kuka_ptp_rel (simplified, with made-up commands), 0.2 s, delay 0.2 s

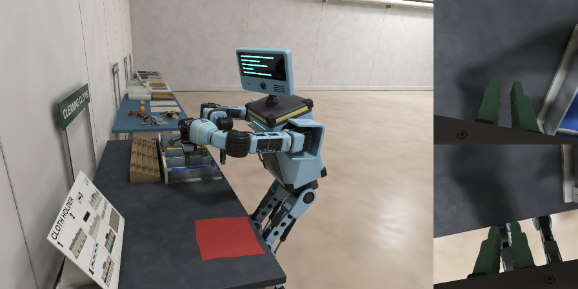R joints 116 6 -88 105 -86 91 -82, 365 53 174, 0 0 -100, 2 -100 0, 14. L joints 115 16 -89 77 92 -92 61, 555 59 174, 0 0 -100, 1 -100 0, 14. Torso joints 446. Base. Camera 727 1305 743, -24 -91 -34, -97 24 4

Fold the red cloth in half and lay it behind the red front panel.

R: PTP_REL {A1 0.01, A2 -0.19, A3 -0.02, A4 -0.19, A5 0.01, A6 0.03, A7 0.00}
L: PTP_REL {A1 -0.02, A2 0.18, A3 0.02, A4 0.13, A5 0.01, A6 0.04, A7 -0.04}
SET_base({forward -2.6, left 33.4, turn_left 0.11})
